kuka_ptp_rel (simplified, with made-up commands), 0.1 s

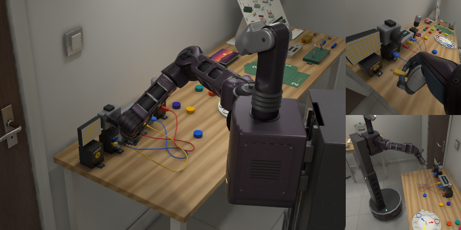R joints 90 64 -124 105 -133 81 -7, 462 -401 123, 42 -4 -90, -29 -95 -10, 0, tips 15 28 90, 15 49 93, 5 29 64, -8 35 48, -17 32 45. Torso joints 737. Base. Camera 189 1018 1128, 6 -85 -52, -100 -8 2

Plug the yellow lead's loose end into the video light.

PTP_REL {A1 -1.36, A2 -3.50, A3 -2.38, A4 -4.35, A5 1.74, A6 -1.86, A7 3.63}
GRIP(0.5)
SET_torso({t1 2.5})
